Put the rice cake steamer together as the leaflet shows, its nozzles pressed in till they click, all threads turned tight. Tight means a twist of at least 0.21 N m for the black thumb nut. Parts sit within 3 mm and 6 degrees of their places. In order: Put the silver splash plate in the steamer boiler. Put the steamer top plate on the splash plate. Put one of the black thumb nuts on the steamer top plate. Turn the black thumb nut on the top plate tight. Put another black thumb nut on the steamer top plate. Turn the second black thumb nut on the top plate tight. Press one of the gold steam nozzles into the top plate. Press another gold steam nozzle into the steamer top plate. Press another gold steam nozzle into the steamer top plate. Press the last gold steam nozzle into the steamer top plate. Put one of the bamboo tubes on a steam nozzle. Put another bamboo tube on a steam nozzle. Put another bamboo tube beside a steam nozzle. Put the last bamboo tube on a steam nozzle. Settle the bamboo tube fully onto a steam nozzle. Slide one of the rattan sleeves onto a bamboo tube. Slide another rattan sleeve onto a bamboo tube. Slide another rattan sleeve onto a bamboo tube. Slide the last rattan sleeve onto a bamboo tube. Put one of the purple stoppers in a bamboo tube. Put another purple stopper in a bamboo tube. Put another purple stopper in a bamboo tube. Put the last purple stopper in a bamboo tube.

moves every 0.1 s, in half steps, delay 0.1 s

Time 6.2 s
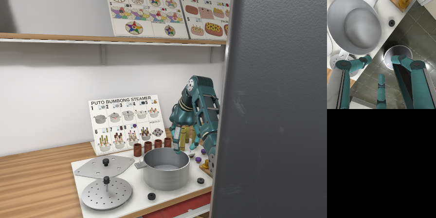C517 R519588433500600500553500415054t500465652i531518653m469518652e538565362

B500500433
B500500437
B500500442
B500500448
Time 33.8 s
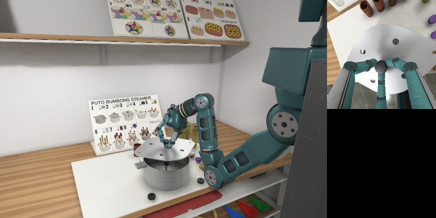C517 R503598460472594520589533469024t500480651i517510652m482510652e549610422

R502514500496500496500
R500518502494502495500
R500514502494502495500
R500508500t500517492m525486484
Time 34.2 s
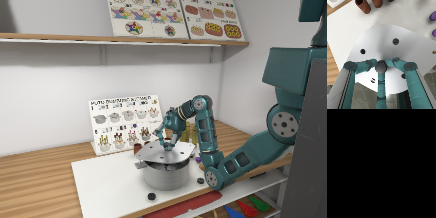C517 R503602461475595516590529467024t500480651i517510652m482510652e550611421

R502502498500500498500
R502500498
hold
hold
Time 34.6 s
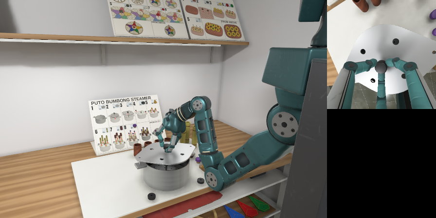C517 R503603461476596516590528467024t500480651i517510652m482510652e550611420

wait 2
R500498500
R500502500500498500500
R500506498
R502506498
R502508498
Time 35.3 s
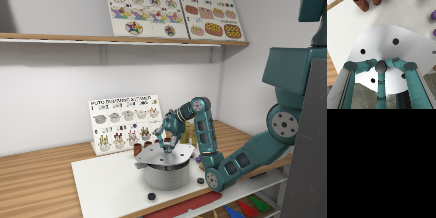C517 R503604461476596515591528468024t500480651i517510652m482510652e550612420

R500508500
R500508500
R500508498
R502508498
